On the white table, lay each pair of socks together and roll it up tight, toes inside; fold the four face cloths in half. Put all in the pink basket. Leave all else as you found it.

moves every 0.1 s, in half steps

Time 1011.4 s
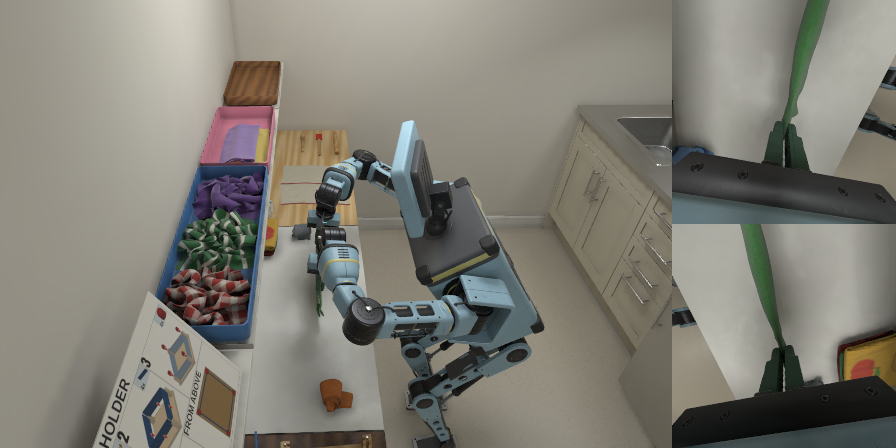C538 R485791596481598499402480495005e527751667 L488791539480598499598520504005e520747465

R502482501 L502482501e504482502
hold
hold
hold
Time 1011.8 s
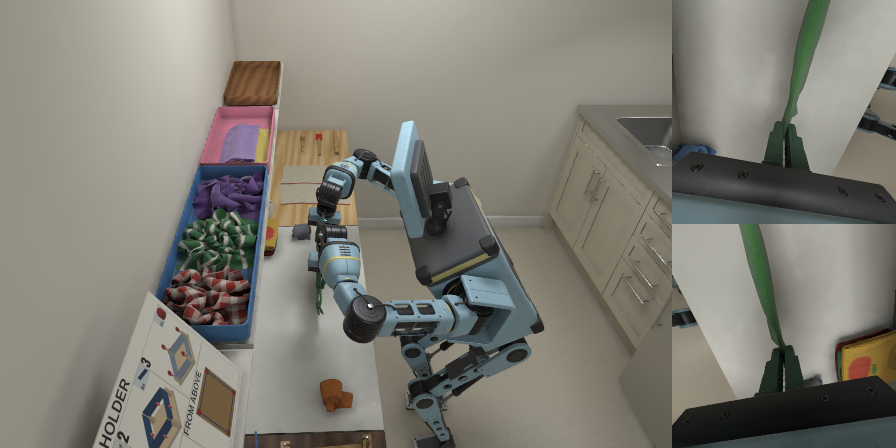C538 R486790596480598499402480495005e527750667 L488789539480598499598520505005e520744465

hold
hold
hold
hold
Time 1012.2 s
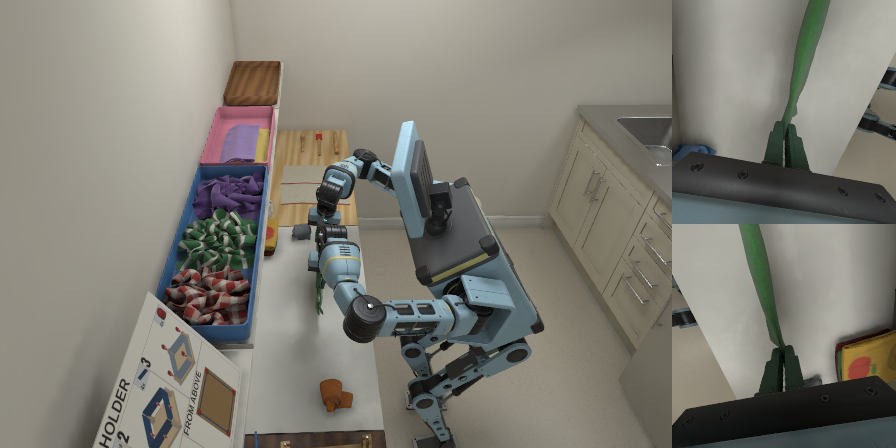C538 R486790596480598499402480495005e527750667 L488789539480598499598520505005e520744465

hold
hold
hold
hold
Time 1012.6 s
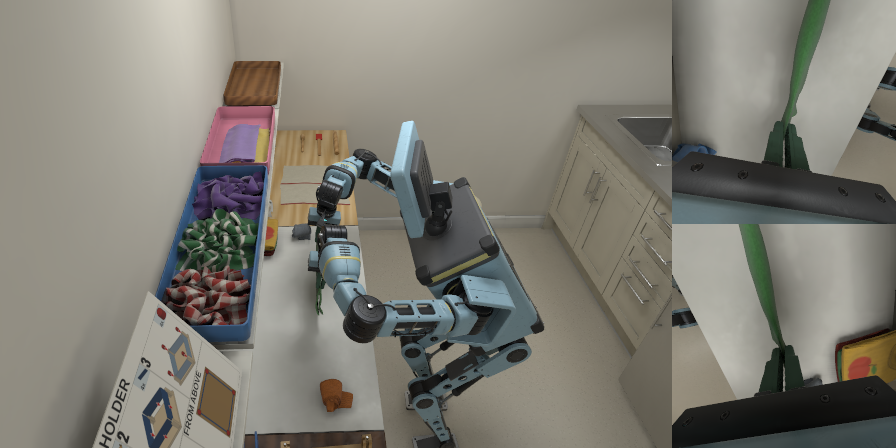C538 R486790596480598499402480495005e527750667 L488789539480598499598520505005e520744465

hold
hold
hold
hold
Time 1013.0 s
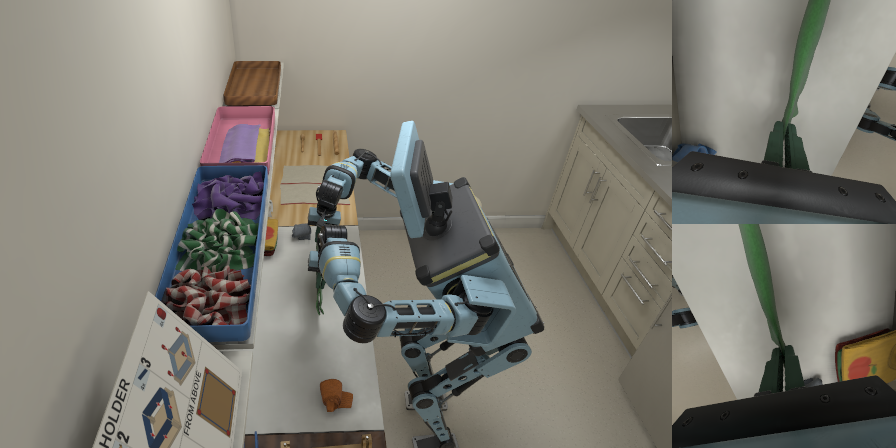C538 R486790596480598499402480495005e527750667 L488789539480598499598520505005e520744465

hold
hold
hold
hold
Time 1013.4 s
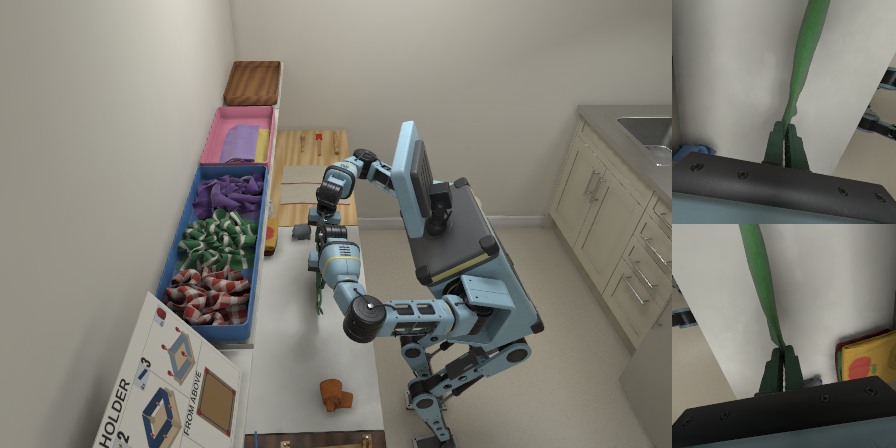C538 R486790596480598499402480495005e527750667 L488789539480598499598520505005e520744465

hold
hold
R500498500 L500498500
R500492500501500503500e500498500 L500492500e498506499
R500482500e496500498 L500482500e497510501
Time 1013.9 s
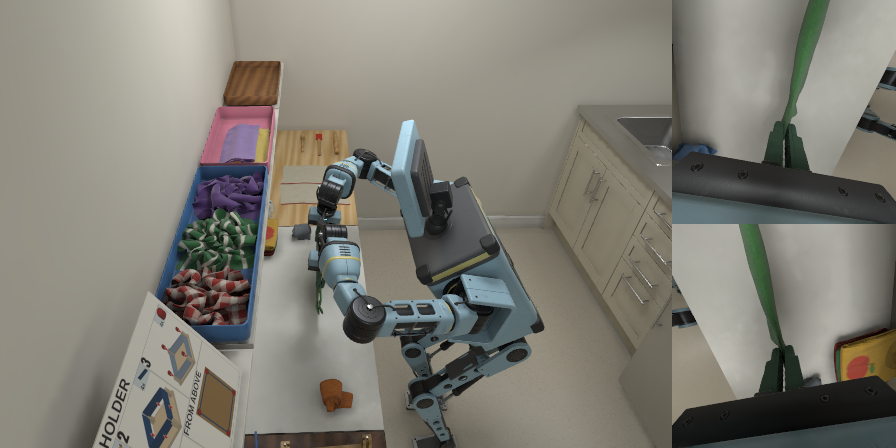C538 R486788596479598499402479495005e527750667 L488788539480598499598520505005e520745465

R500472500e496498495 L500472500499500502500e498500504
R500464500e497494494 L500464500e499490506
R500452500e495486493 L500450500e499482506
R500456500e498484495 L500456500e500482504
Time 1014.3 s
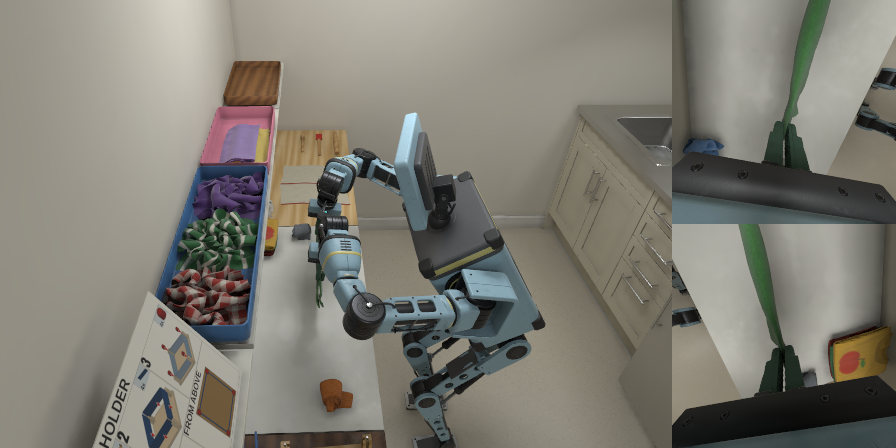C538 R486779596479598499402479495005e527748666 L488779539479598499598521505005e520743467

R500462500e500478496 L500462500e503478504
R500464500e502474496 L500466500501500503500e504476502
R500458500e502472496 L500458500e505472503
R500456500499500502500e503468495 L500454500e504466505
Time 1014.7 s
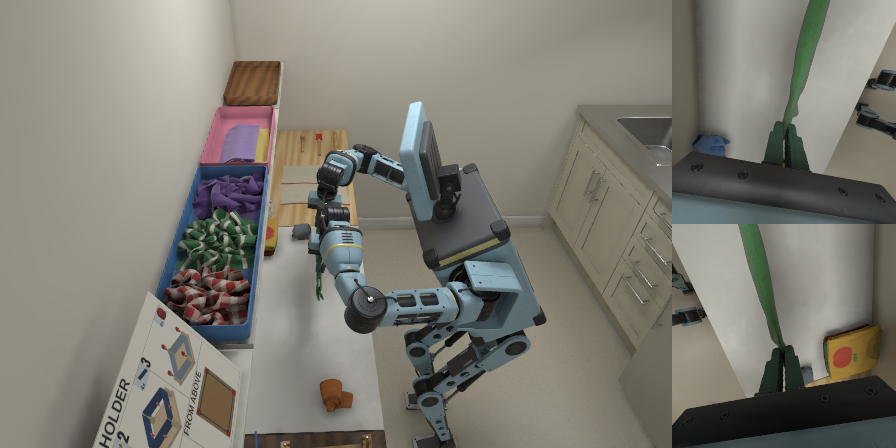C538 R486770596479598499402478495005e527743664 L488770539478598499597522505005e521738467

R500462500e504470497 L500462500e505468507
R500462500e503470495 L500462500e506472506
R500454500e506462494 L499454502e509464505
R500454500e507460495 L500454500e509458505
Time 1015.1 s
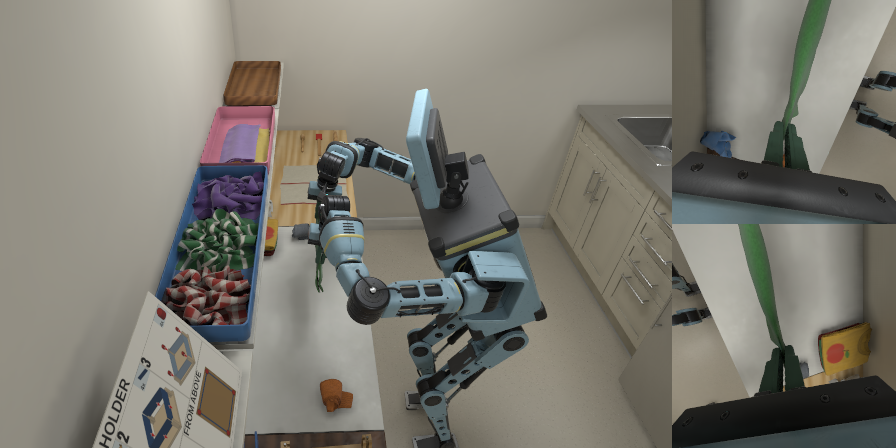C538 R486762596478598498403478495005e528735664 L488762539478598499597522505005e522730468

R502456501501502503500e507462495 L500456500499500502500e512460504
R502454501e510460494 L500454500e512460504
R500456500e510458494 L502454501e513460505
R500460500e510460494 L502460501e514462503
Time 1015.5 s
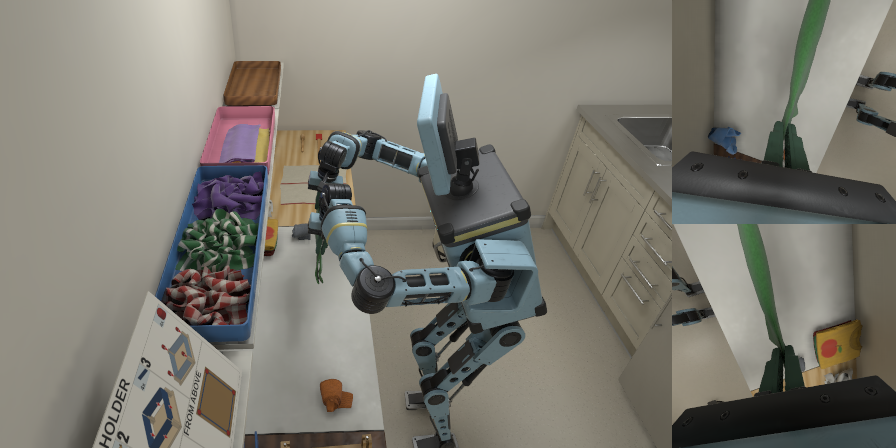C538 R486751596477597499403477496005e530727662 L489750539477597499597523505005e525721469

R500460500e513464493 L500460500e516464504
R500458500e514462491 L500458500e520462506
R500460500e518460492 L500460500e521460507
R500464500e519464490 L500466500e523466508
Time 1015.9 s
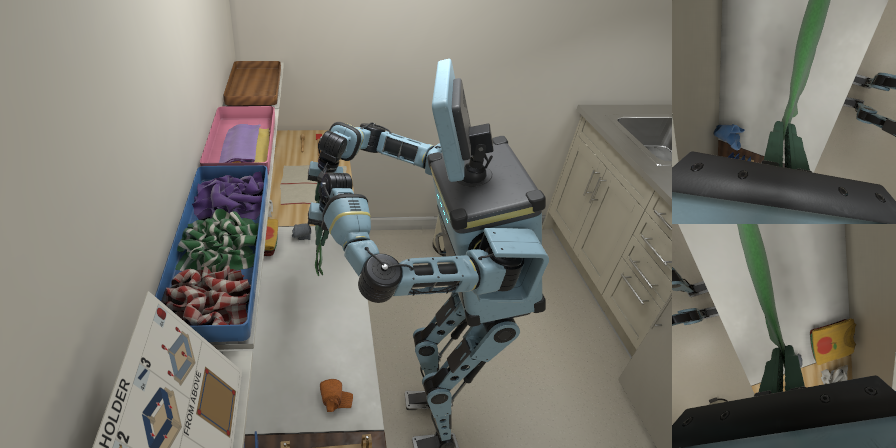C538 R486743596477597499403477496005e533718661 L489742539478597499597522505005e528713471

R500470500e520468488 L500470500e527472510
R500480500501500498500e523472487 L500478500e530476512
R498494499499500497500e518488487 L498494499501500498500e523490512
R498506499499500497500e507506490 L496506500e511506508
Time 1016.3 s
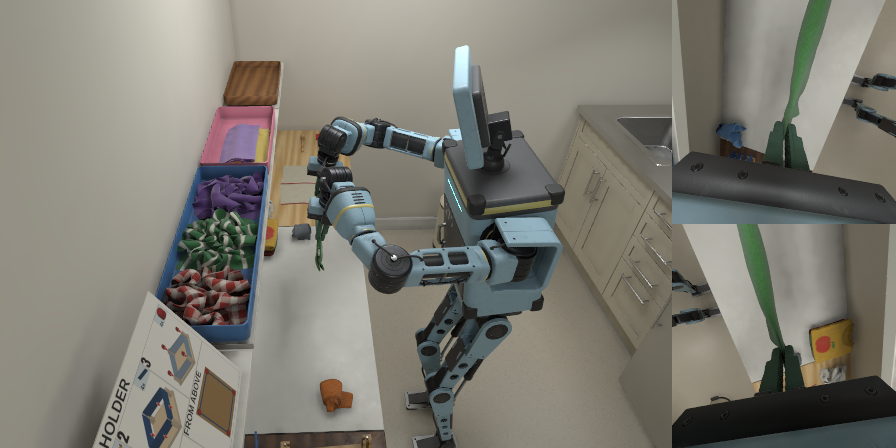C538 R486739596478598499402478496005e537712658 L489738539479598499598521505005e534708474

R499512502 L497512501e500514504
L499500502500500500500
hold
L503492499
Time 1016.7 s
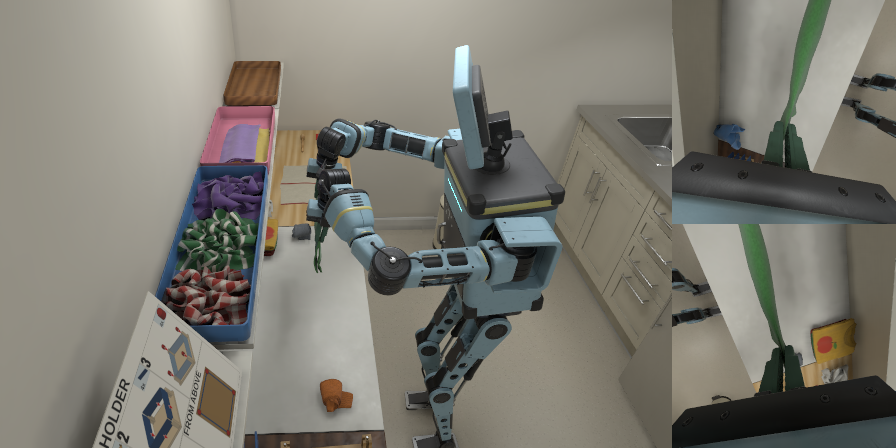C538 R486740596479598499402479496005e537714658 L488740539479598499598521505005e534710474

R500496500500500500500
hold
hold
hold
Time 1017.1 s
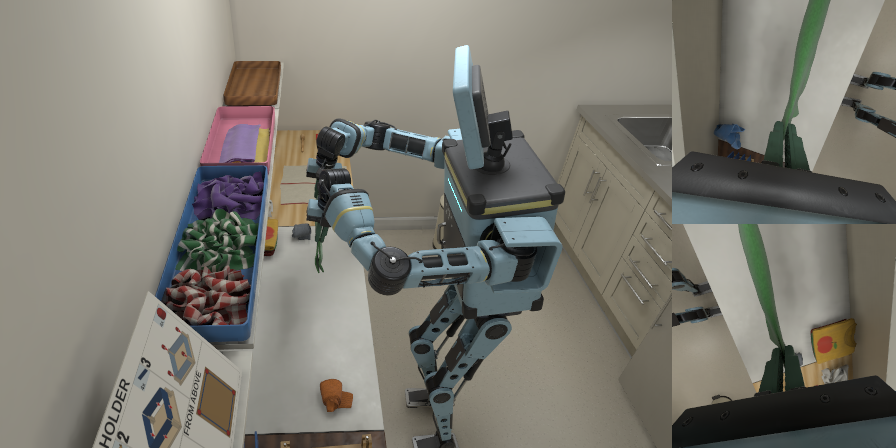C538 R485740596479598499402479496005e537714657 L488739539479598499598521505005e534710474

B500499500
L500498500 B500496500
B501493500
B502490500
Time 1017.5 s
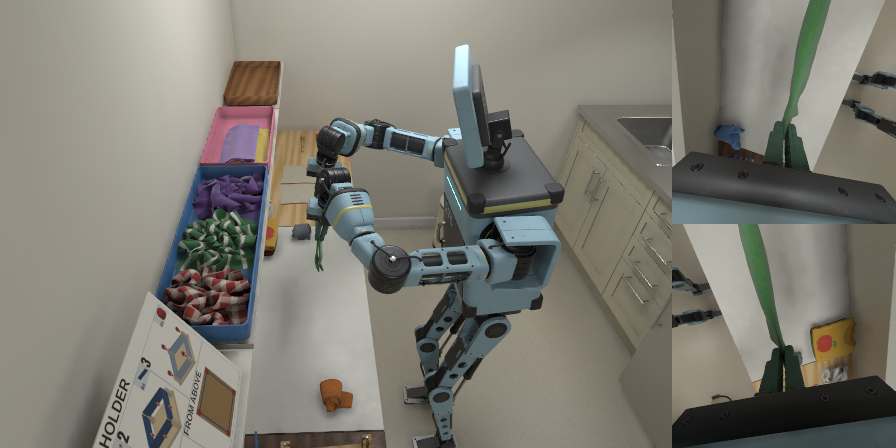C538 R485740598479598499402479496005e537714659 L488739540479598499598521505005e534710476

B502487500
B502485500
B502483500
B502480500
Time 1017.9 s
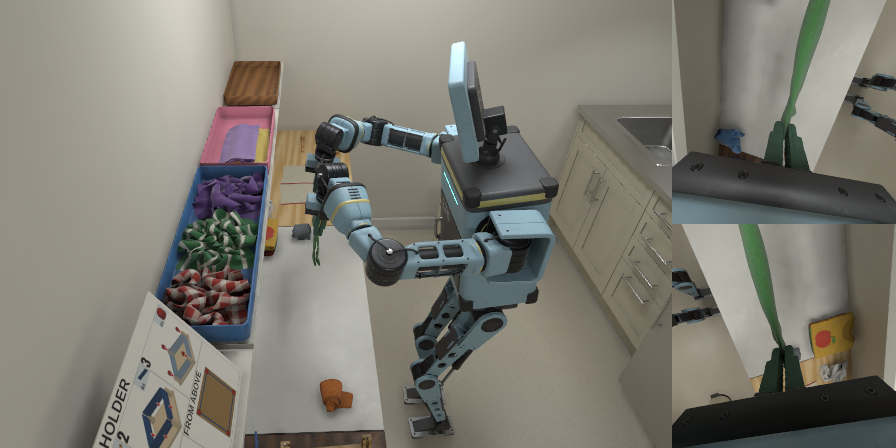C538 R484740604479598499402479496005e535714665 L487739547479598499598521505005e533710482

B502477500
B503475500
B503473500
B504471500
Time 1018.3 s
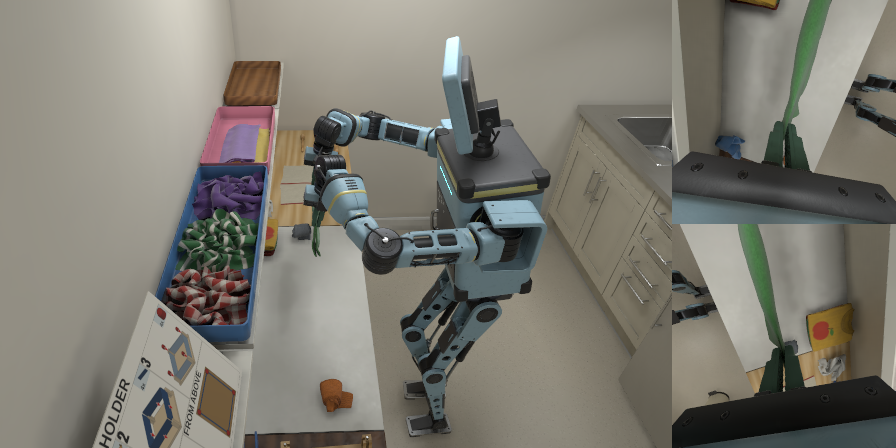C538 R482740616479598499402479496005e534714676 L485739559479598499598521505005e531710493

B504469500
B504467499
B504466499
B504465500
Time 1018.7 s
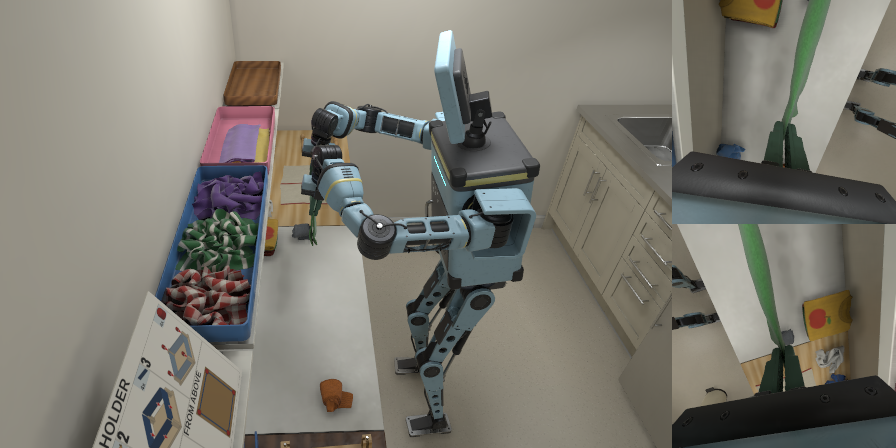C538 R480740630479598499402479496005e531714690 L482739573479598499598521504005e528710507

B504463500
B504462500
B505462500
B505461500
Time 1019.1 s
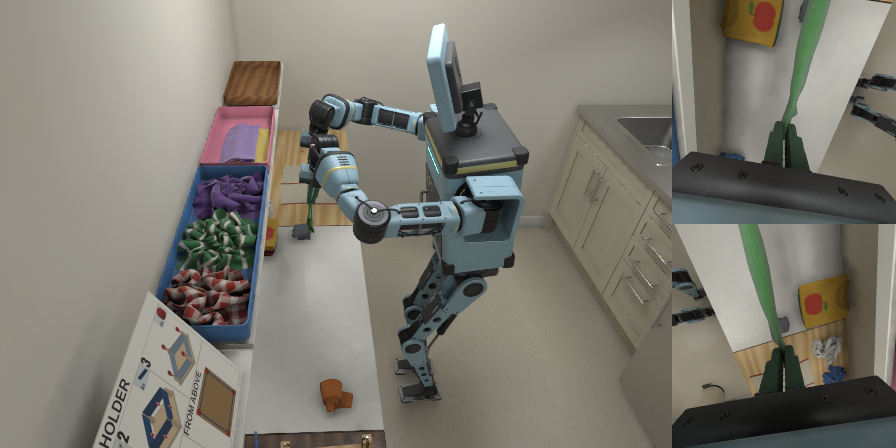C538 R477740647479598499402479496005e529714706 L479739590479598499598521504005e526710523

B505460500
B505460500
B505460500
B504461499
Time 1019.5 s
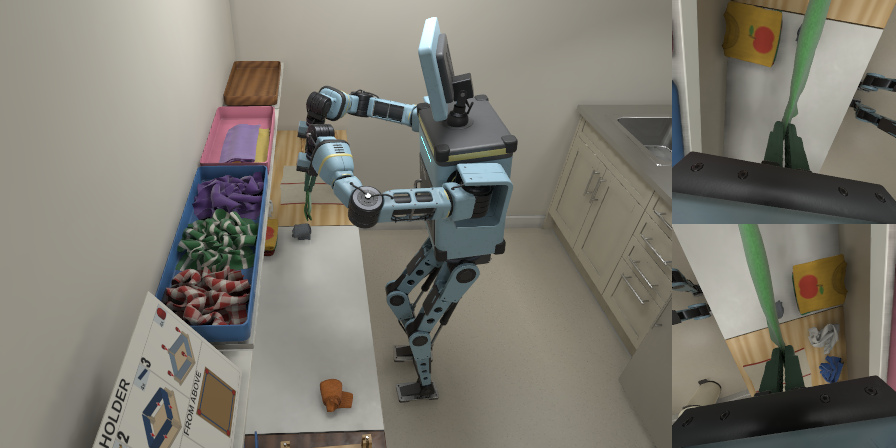C538 R474740664479598499402479496005e525714723 L476739607479598499598521504005e522710540

B504461499
B505461500
B505462500
B504464500
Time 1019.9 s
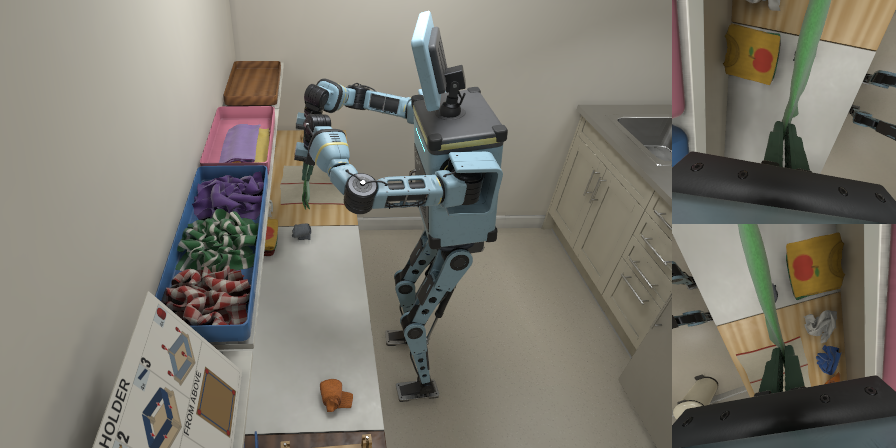C538 R471740681479598499402479496005e523714740 L473739624479598499598521504005e519709557

B504465500
B504465500
B504467500
B504469500
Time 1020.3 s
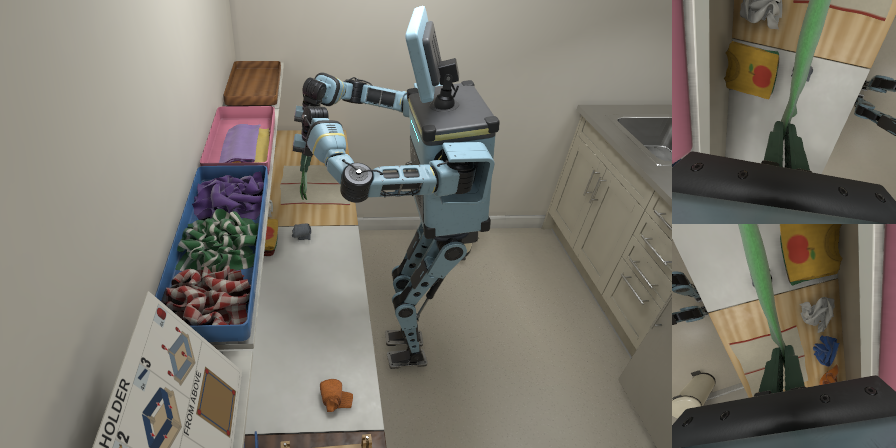C538 R468740696479598499402479496005e520714755 L471739639479598499598521504005e517709572

B504471500
B503473500
B503475500
B503477500
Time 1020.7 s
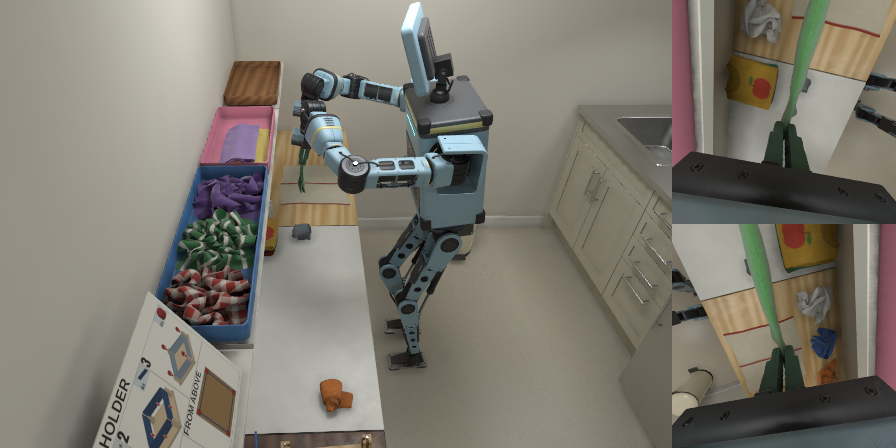C538 R466740707479598499402479496005e518714767 L469739650479598499598521504005e515710584

B502480500
B502482500
B502485499
B501487499
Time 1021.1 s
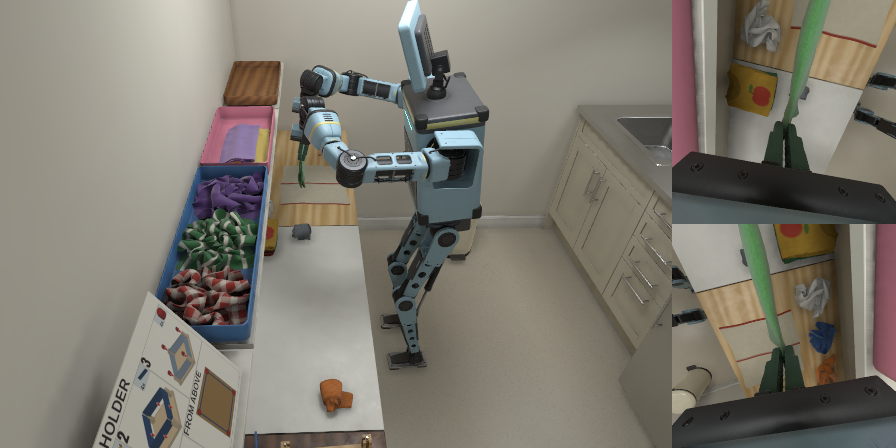C538 R465740715479598499402479496005e517714775 L467739657479598499598521504005e513710592

B501490500
B501493501
B501496500
hold
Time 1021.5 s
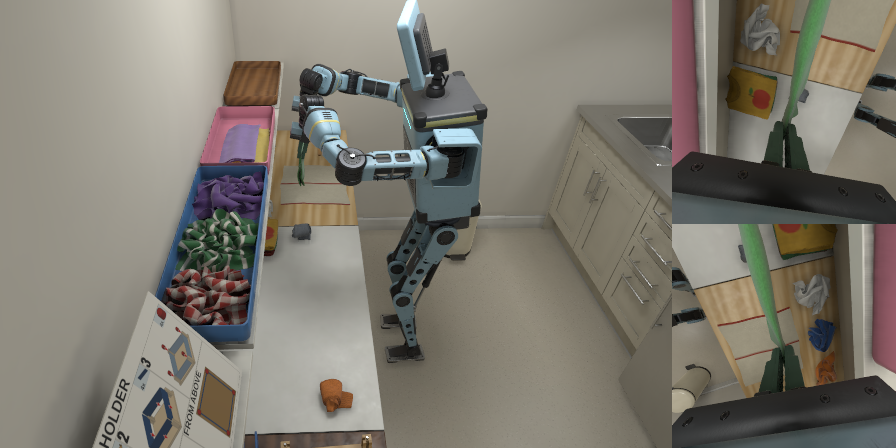C538 R464740717479598499402479496005e516714778 L467739660479598499598521504005e513709595

hold
hold
hold
hold
R499488497501500503500e501484503 L499488497501500503500e502482492
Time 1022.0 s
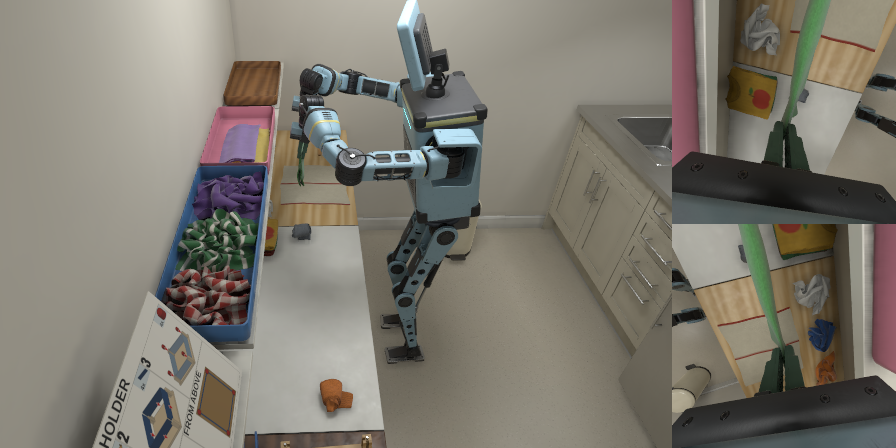C538 R464740717479598499402479496005e516714778 L467739660479598499598521504005e513710595

R502474492501500507500e502468505 L502474492499500506500e504466484
R504460488499500511500e503468504 L504460488499500511500e507464483
R504452488498500512500e501472498 L505454487500500513500e508468481
R503446486500500513500e501464498 L503446486500500513500e509460480
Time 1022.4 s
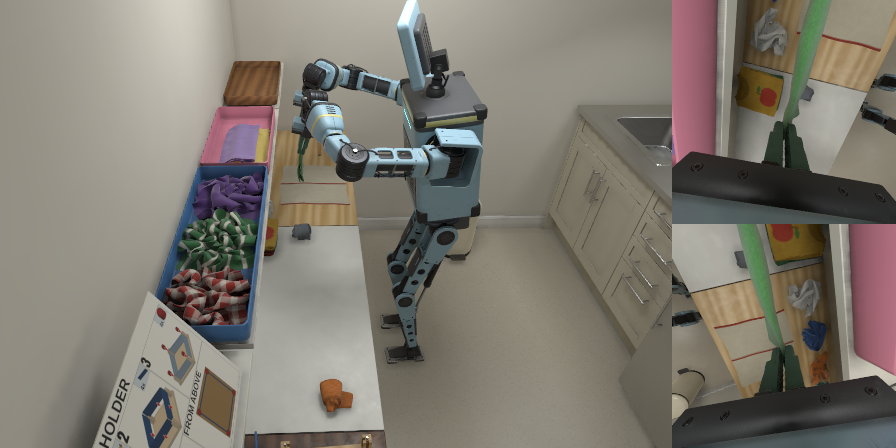C538 R465732715472596498404472496005e517707779 L468731658472596499596528504005e514702592

R501448485500500513500e503456499 L503448486500500513500e511452479
R501448485500500513500e502462496 L501448485500500513500e510458481
R503446486500500513500e501470494 L503446486500500513500e510466485
R503448486500500513500 L503448486500500513500
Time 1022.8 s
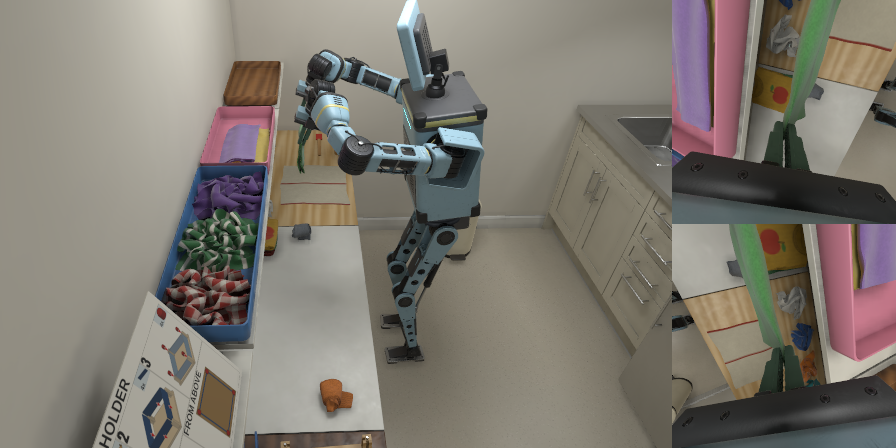C538 R466721712463593498407463496005e517699778 L468720655462593498593538504005e516694588

R502446488500500513500 L503446486500500513500
R503446486500500513500 L502446488500498513500
R501446485500500516500e506462494 L500446487499498515500
R497446485500500516500e509452496 L497446485499500515500
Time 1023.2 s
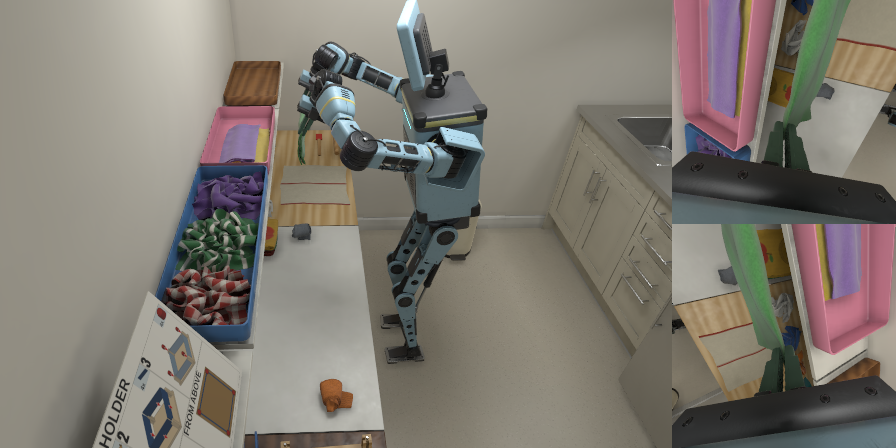C538 R466709709453588498412453496005e517693776 L469708652453588498588547504005e518688585

R494446486499498515500e508460493 L492448485499500515500
R490448485499498515500 L490450485500500516500
R485446485499500518500 L487444486499500518500
R484450487499502518500 L485450485499500518500
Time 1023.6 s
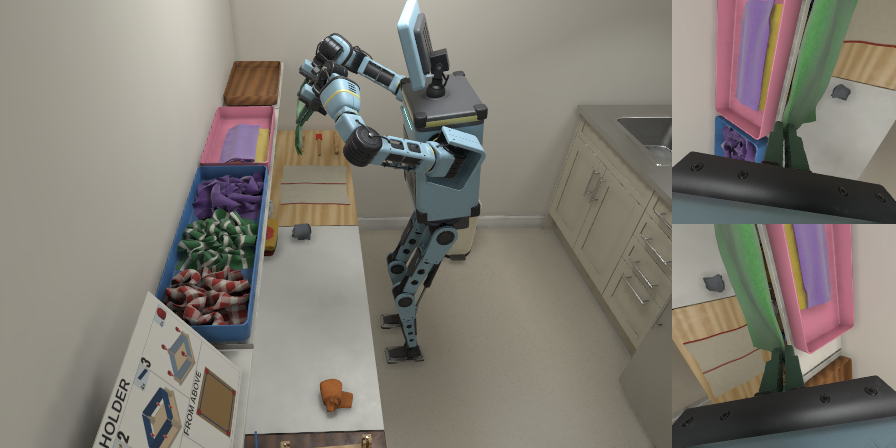C538 R464697705443582497418443496005e518686774 L467697648443582497582557504005e521683583

R484446487499500518500 L483448486499500518500
R485444485499500518500 L483446486499500518500
R484448487499500518500 L484448487499500518500
R481450485499500518500 L483450486499500518500
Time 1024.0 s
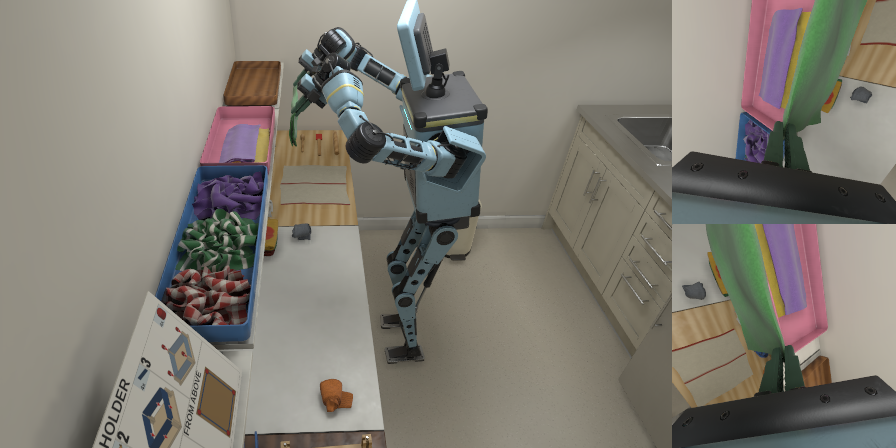C538 R461686702433574497426433496005e518681770 L463685645433574497574568504005e523679582

R478454486499500515500 L478454486499500515500
R471464487499500515500 L471464487499500515500
R465476488500500513500 L464476490500500513500
R457488491501500512500 L456490490501500512500
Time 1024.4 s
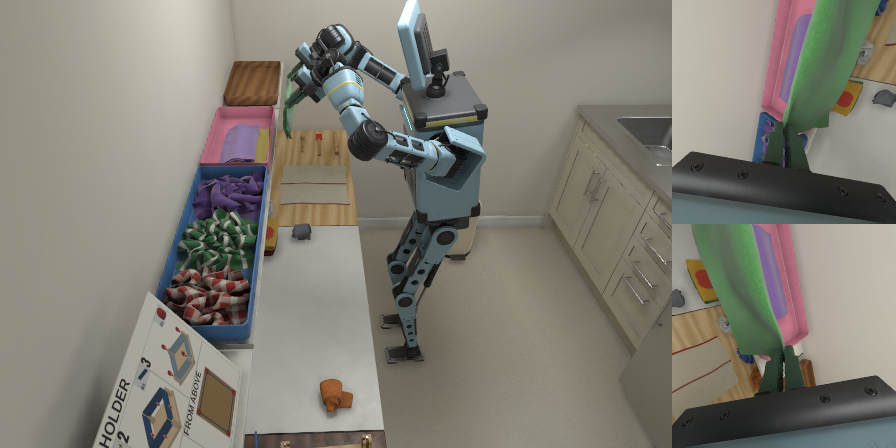C538 R455678699425566497434425497005e517679766 L458677642425566496566575503005e524677581

R450496491499500511500e493498487 L451496490499500511500e498502499
R446502491499500511500e491504486 L448502490499500511500
R447504492499500511500e487516482 L447502492501500512500e490518506
R447502492499500511500e486518479 L447502492501500512500e488522510
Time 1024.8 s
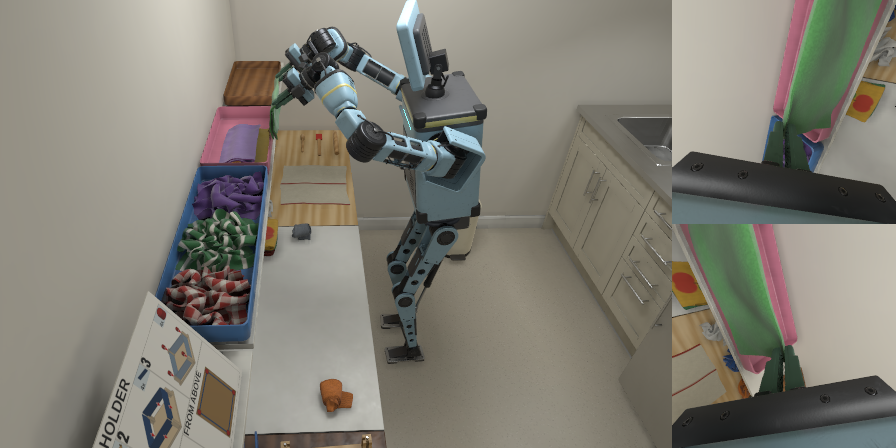C538 R444677697421561496439421497005e515680763 L446677640420560496560580503005e523679582

R446506491500500509500 L446506491500500509500
R446508491500500509500 L446506491500500509500
R447504492501500512500 L449502493500500509500
R458502493500500509500 L461504493500500509500
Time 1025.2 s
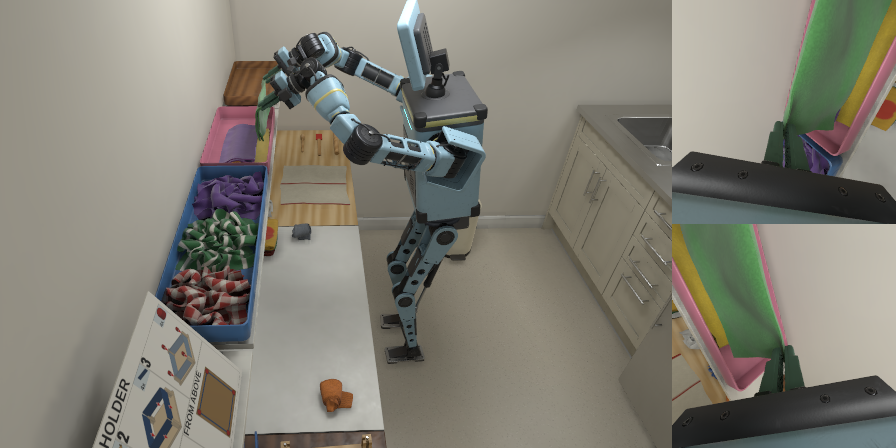C538 R432678695417555496445417497005e513683758 L435678638417555496555583503005e521683584

R473502495499500506500 L473502495
R487500500 L486500497
hold
R500500500
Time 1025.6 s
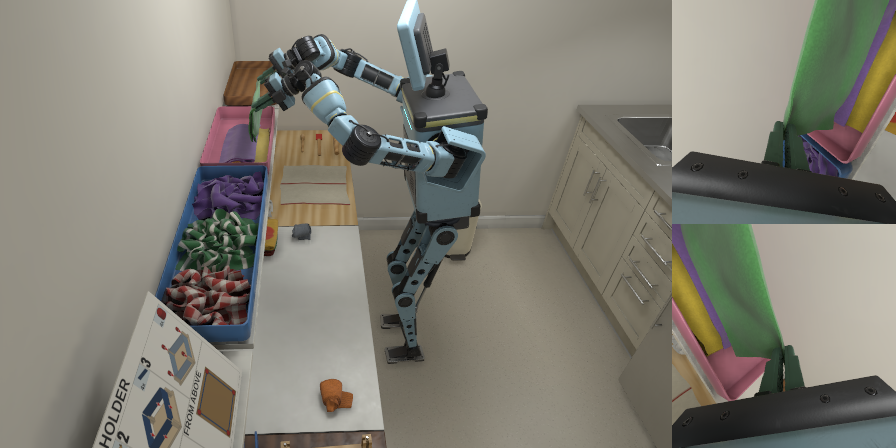C538 R428679695415553496447415498005e512684757 L431679637415553496553585503005e520684585

hold
hold
hold
hold
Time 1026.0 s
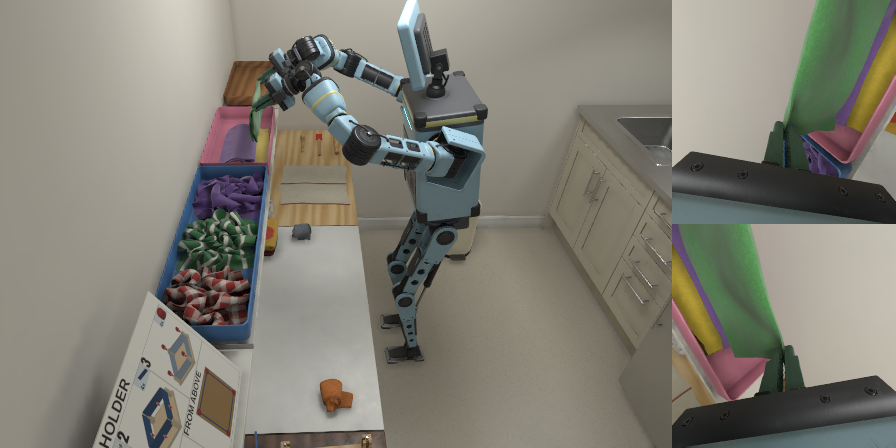C538 R428679695415553496447415498005e512684757 L431679638415553496553585503005e520684585

hold
hold
hold
hold
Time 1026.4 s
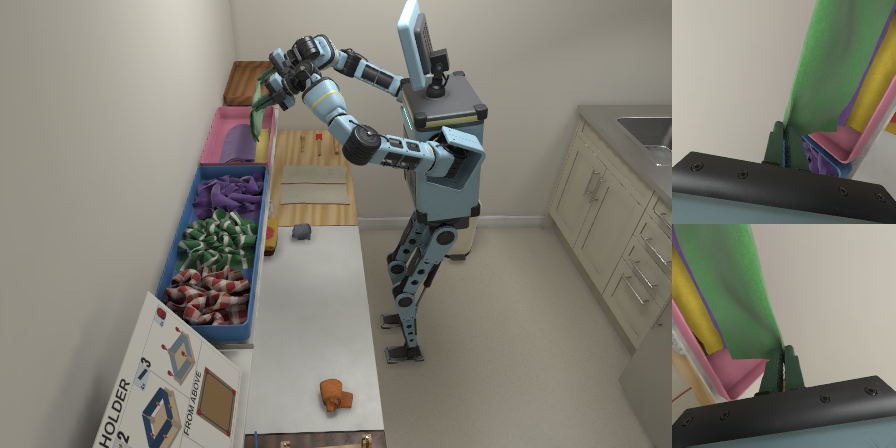C538 R428679695415553496447415498005e512684757 L431679638415553496553585503005e520684585

hold
hold
hold
hold
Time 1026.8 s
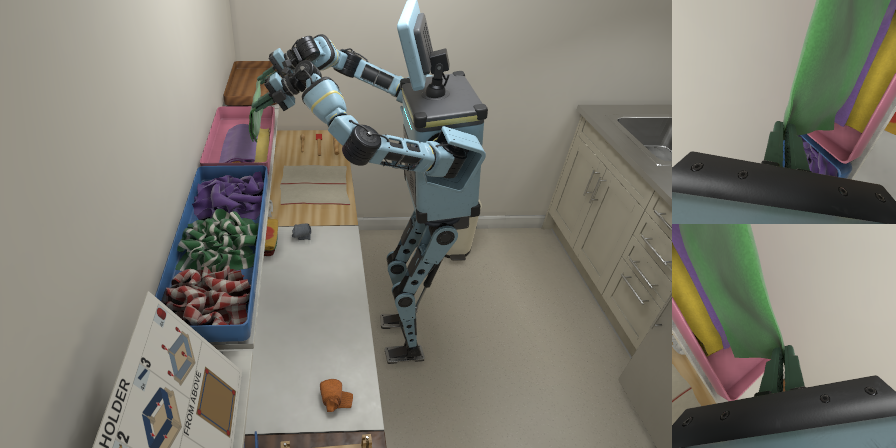C538 R428679695415553496447415498005e512684757 L431679638415553496553585503005e520684585

hold
hold
hold
hold
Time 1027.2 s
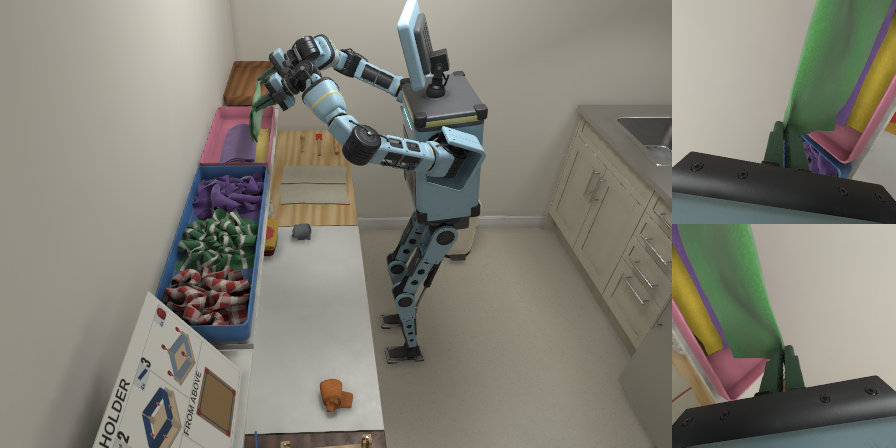C538 R428679695415553496447415498005e512684757 L431679638415553496553585503005e520684585

hold
hold
R493502501 L493502501499500502500
R485504499 L487504500
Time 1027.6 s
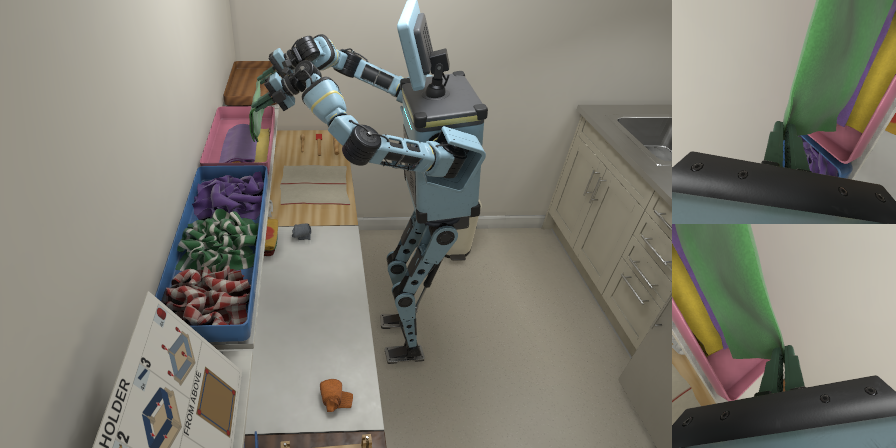C538 R428679695415553496447415498005e512684756 L431679638415553495553585503005e520684585

R478508499501500503500 L478506499501500503500
R471508498500500504500 L471508498500500504500
R469510499 L470510497
R471510498501500503500 L470508497500500504500
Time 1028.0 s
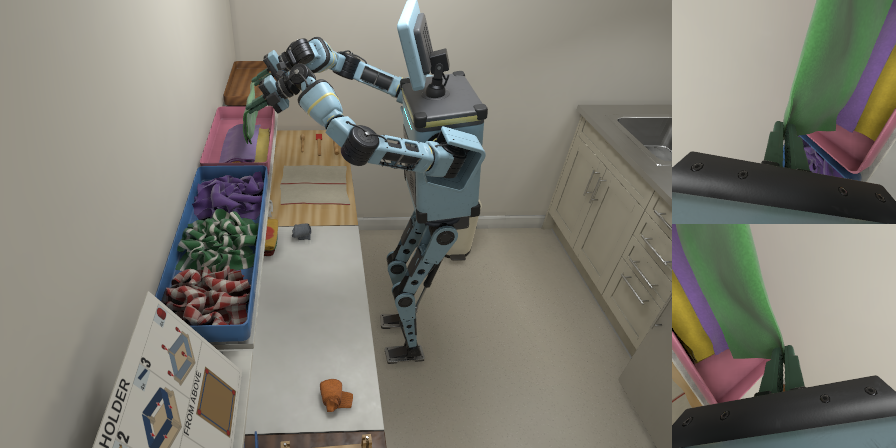C538 R422681694414552496448414498005e511685754 L425681637414551495551586502005e519685587

R471508498500500504500 L470506500
R471508498 L471508498500502504500
R470508500500500504500 L471508498
R470508497 L471510498501500503500
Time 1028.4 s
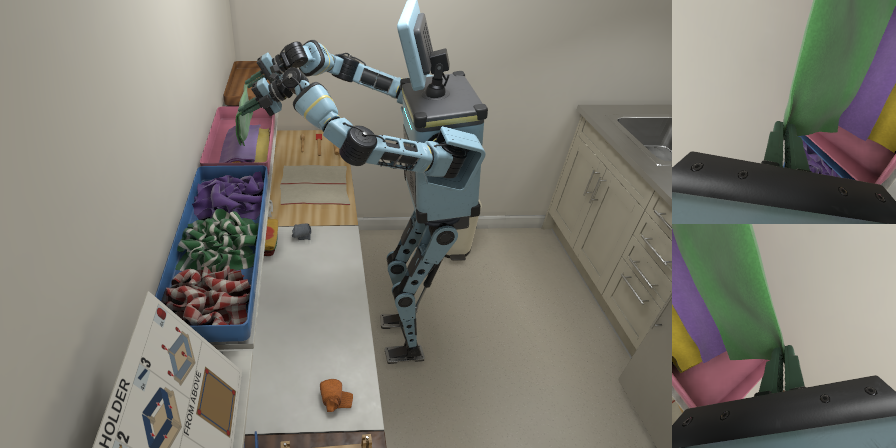C538 R416682694413549496451413497005e510687751 L419682637413549496549587502005e517687590

R470510497500500504500 L470508500500500504500
R470510500 L470508497
R470510500 L471508498500500504500
R471508498498502504500 L470508500
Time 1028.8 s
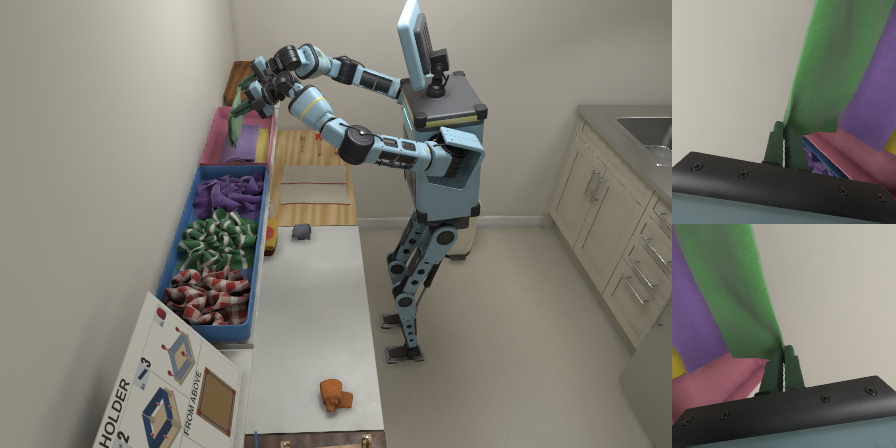C538 R409684694412548496452412497005e508688746 L412684637412547496547588502005e516689594

R471508498500502504500 L471510498500500504500
R471512498500500504500 L473510499
R473514499500500504500 L474512497500500504500
R476516498500500504500 L473514499500500504500
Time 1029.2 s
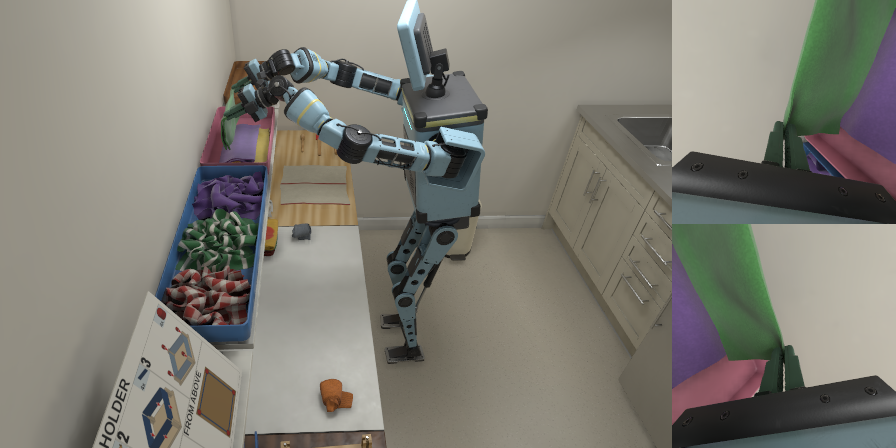C538 R403687693411545496455411498005e508690742 L406687636411545496545589502005e515690598

R476516498500500504500 L475516500500500504500
R475518500500500504500 L476518498500500504500
R476520498500500504500 L478520499499500506500
R478520499499500506500 L478520499499500506500
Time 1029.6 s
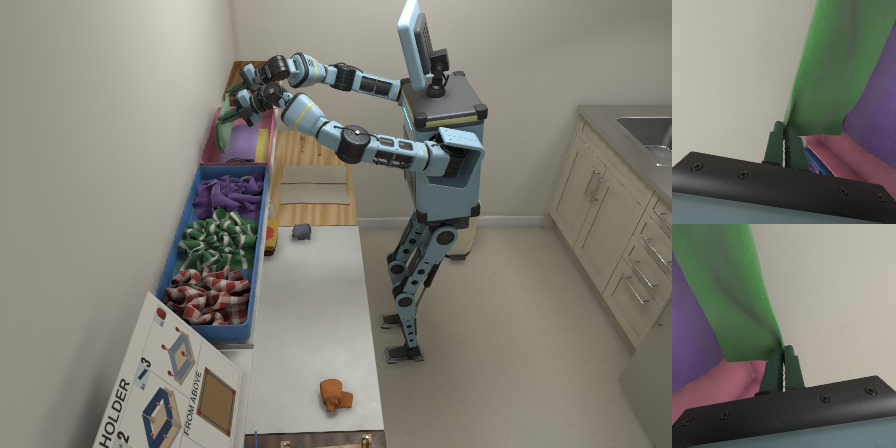C538 R398691693410543496457410498005e507693738 L401691636409542496542591502005e514693602

R479518500499500506500 L479518500500500504500
R484520500500500504500 L484518500500500504500
R494522499e498504504 L493520501
R502520501e499502511 L501520498500500500500e499504488
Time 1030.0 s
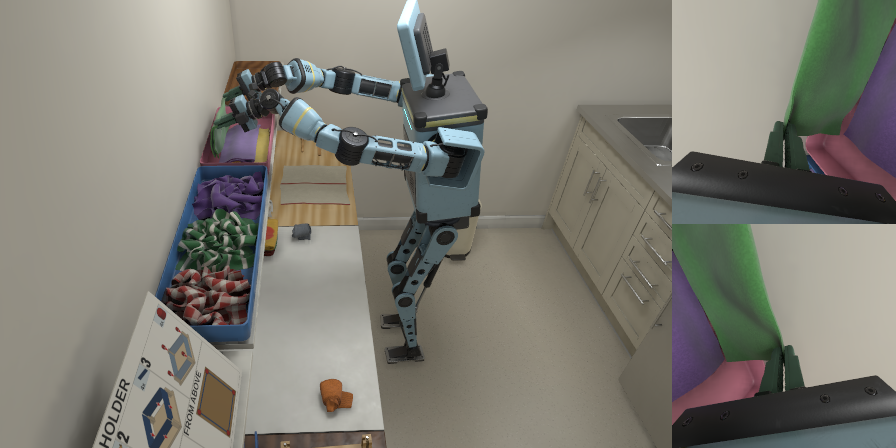C538 R394695693408540496460408498005e506695737 L397695636408539496539592501005e513696603

R504508502501500498500e499502506 L504512500501500498500e500498491
hold
R500502500 L500502500
hold
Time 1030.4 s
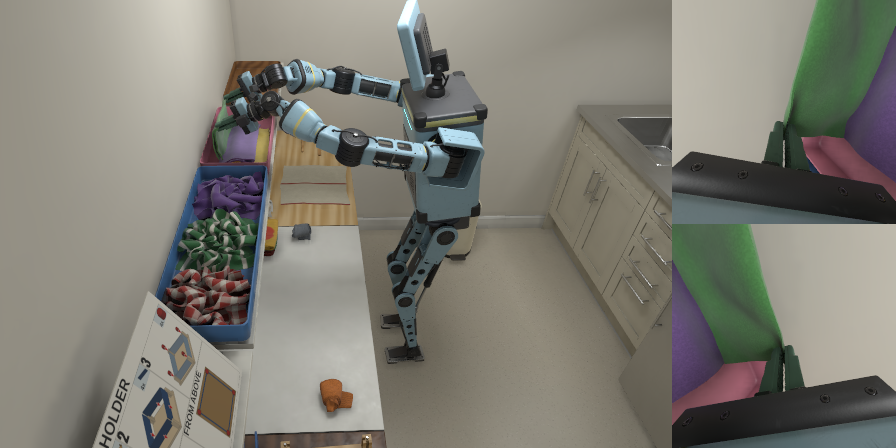C538 R395697693409541496459409498005e506695738 L398697636409540496540592502005e513695602

hold
hold
hold
hold
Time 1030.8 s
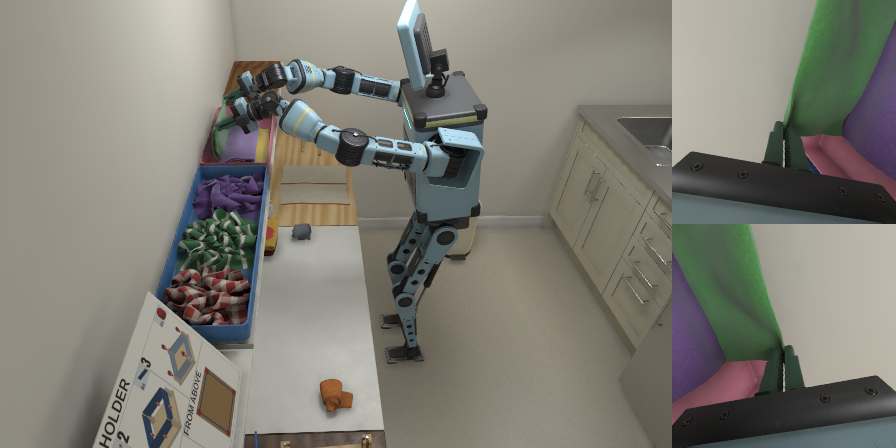C538 R395696693409541496459409498005e506695738 L398697636408540496540592502005e513695602

hold
R511508501499500497500 L509508500499500497500
R521514500501500494500 L521514500501500494500
R526514503500500491500 L528516499500500491500
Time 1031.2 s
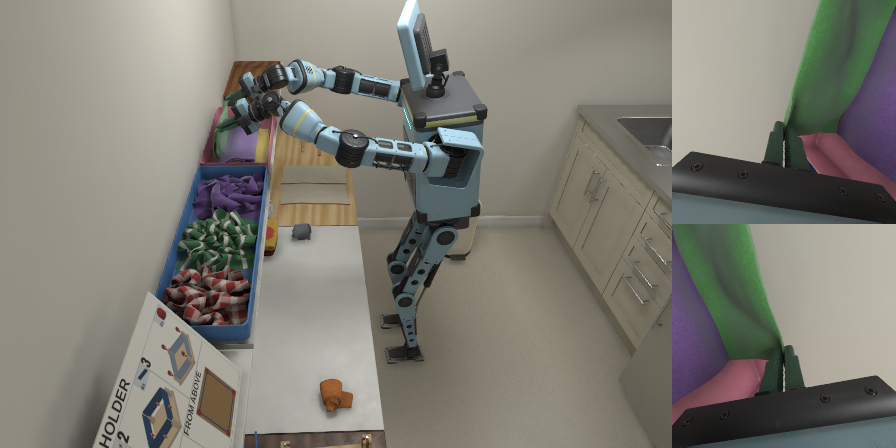C538 R397698693410543496457410498005e506696740 L400698636409542496542591502005e513696600

R530512500500500491500 L530514500500500491500
R530514503499500488500 L529516502501500489500
R530518500500500487500 L530518503500500487500
R529516502500500487500 L530516500500500484500
